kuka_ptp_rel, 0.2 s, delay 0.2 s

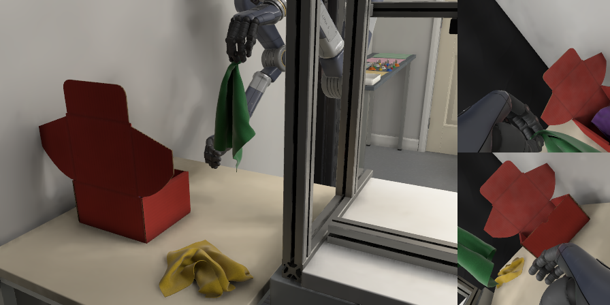R joints 34 -26 -18 71 131 -44 -67, 397 -80 101, 60 79 -11, 79 -61 0, 45, tips 15 17 124, 21 77 126, 4 77 126, -13 78 122, -28 79 109. L joints -13 29 -11 115 0 -85 6, 516 26 393, 34 -13 -93, -88 31 -37, 0, tips 16 -41 123, 21 -56 125, 4 -56 125, -13 -52 122, -27 -54 110. Torso joints 742. Base. Camera 1452 559 549, -81 -49 -34, -51 86 -3

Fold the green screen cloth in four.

R: GRIP(44.9)
L: GRIP(0.0)
